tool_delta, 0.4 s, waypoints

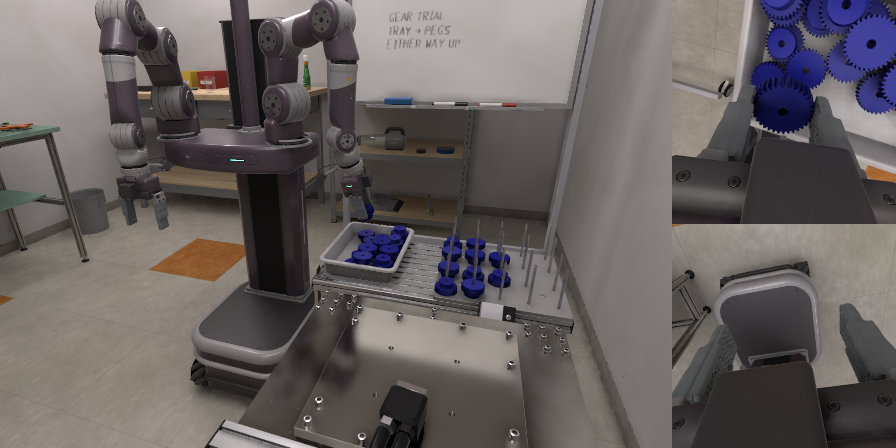R -505 394 974, 0 100 0, -94 0 33, 94. L 73 408 1077, 28 94 18, -29 26 -92, 50. Base. Camera 524, -1 39 92, 100 2 0

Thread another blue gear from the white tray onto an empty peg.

R500499500500500500500 L593487503497487499492 B500500499
